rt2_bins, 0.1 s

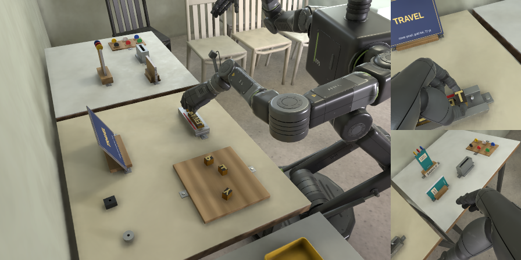R 366 -381 290, 40 64 -66, 68 -69 -25, 96, tips 15 -12 123, 21 106 124, 4 106 125, -13 107 122, -28 104 102. L 558 -45 60, 15 -46 -88, -95 -30 0, 11, tips 15 -29 124, 16 -64 126, 7 -45 63, -10 -42 56, -22 -42 51. Base. Camera 665 871 694, -11 -77 -63, -99 14 0

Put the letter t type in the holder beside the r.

0 128 128 128 128 128 128 0 128 128 128 128 128 128 128 128 128 128 128 128 128 128 128 128 128 126 128 128 128 255 128 128 128 128 128 128 128 128 128 128 128 128 128 128 128 128 128 128
